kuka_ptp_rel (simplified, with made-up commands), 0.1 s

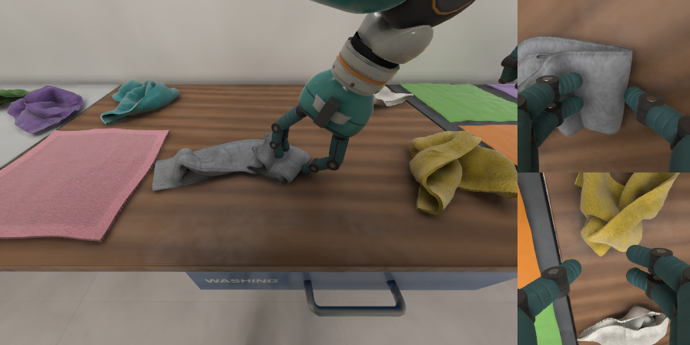R joints 79 87 -75 94 108 -75 -67, 457 -383 951, 0 18 -98, 0 98 18, 40, tips 0 -29 145, 12 28 146, -12 28 147. L joints 89 7 -84 73 -113 93 -39, 437 -65 826, 20 28 -94, -54 -77 -34, 36, tips 0 27 146, 12 -27 146, -12 -26 147. Torso joints 479. Base. Head 0 45. Camera 189 0 1035, 71 0 -71, 0 -100 0

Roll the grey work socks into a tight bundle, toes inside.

R: PTP_REL {A1 0.00, A2 0.03, A3 0.00, A4 0.06, A5 -0.01, A6 0.01, A7 0.03}
L: PTP_REL {A1 0.13, A2 -0.21, A3 -0.27, A4 -0.18, A5 -0.19, A6 0.25, A7 0.10}
L: GRIP(28.1)
L: SET_thumb({thumb_x 0.0, thumb_y -2.0, thumb_z 0.0})
L: SET_index({index_x 0.0, index_y 1.8, index_z 0.0})
L: SET_middle({middle_x 0.0, middle_y 1.4, middle_z 0.0})
